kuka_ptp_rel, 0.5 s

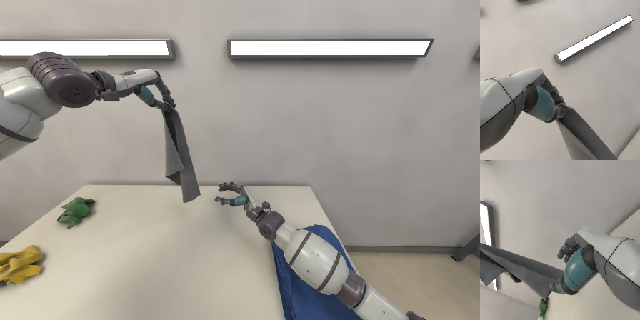R joints 45 30 -48 100 43 -4 91, 719 84 1038, 10 99 8, 99 -10 -1, 57, tips 21 19 153, 30 97 154, 6 96 155. L joints 101 68 -62 115 63 -38 32, 750 248 1412, 60 -29 -74, -67 33 -67, 0, tips 20 -49 153, 30 -64 155, 4 -62 155. Torso joints 524. Base. Head 0 30. Camera 172 0 1524, 87 0 -50, 0 -100 0

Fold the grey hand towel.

R: GRIP(57.0)
